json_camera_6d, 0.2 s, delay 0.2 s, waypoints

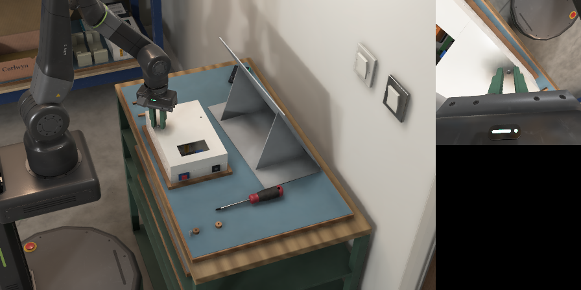R -180 -65 1971, -1 75 66, -95 -21 22, 18. Base. Camera 1370, 1 -75 -66
{"arm": {"position": [-0.180, -0.065, 1.971], "rotation": [-0.299, 0.627, -0.719, -0.954, -0.206, 0.217], "gripper": 0.018}, "base": [0.000, 0.000, 0.000]}

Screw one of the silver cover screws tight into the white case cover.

{"arm": {"position": [-0.179, -0.065, 1.971], "rotation": [0.550, 0.559, -0.620, -0.835, 0.356, -0.420], "gripper": 0.018}, "base": [0.000, 0.001, 0.000]}
